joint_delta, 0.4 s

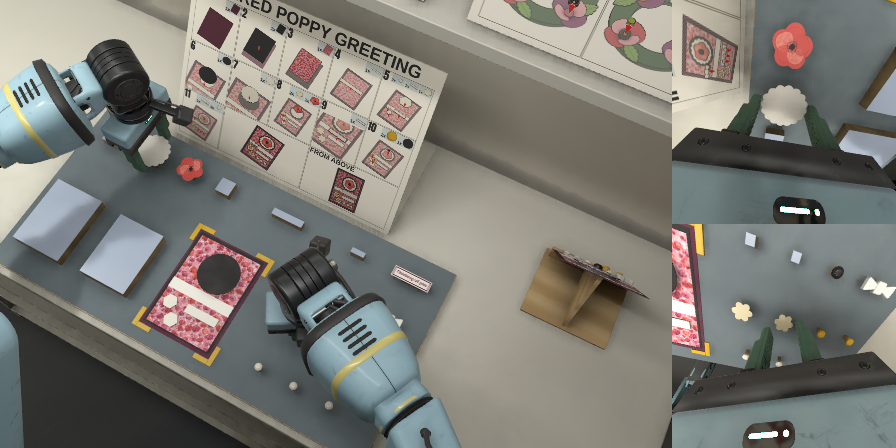R joints 96 40 -93 103 80 -82 34, 465 -181 51, 0 0 -100, 50 -86 0, 33. L joints 82 19 -58 57 58 -96 -61, 616 209 48, 0 0 -100, -100 0 0, 62. Torso joints 478. Base. Camera 211 -362 1107, 37 20 -91, 48 -88 0

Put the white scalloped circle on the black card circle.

L464481496628489458623499 B500500500
